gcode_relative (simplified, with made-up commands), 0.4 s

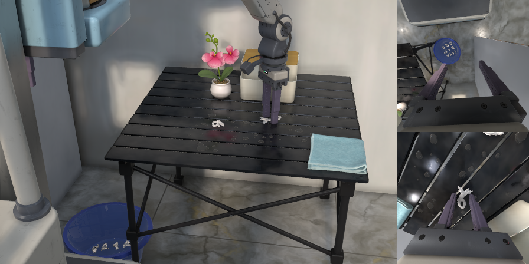R 699 -521 452, 0 0 -100, 82 57 0, 31. L 496 79 599, 0 0 -100, 0 100 0, 80. Camera -544 -572 1063, 87 17 -47, 19 -98 -1

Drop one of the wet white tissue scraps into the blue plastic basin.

T1 G91 G1 X0.5 Y0.0 Z0.0 A0.0 B0.0 C0.0 S0.5
T2 G91 G1 X0.0 Y0.1 Z0.0
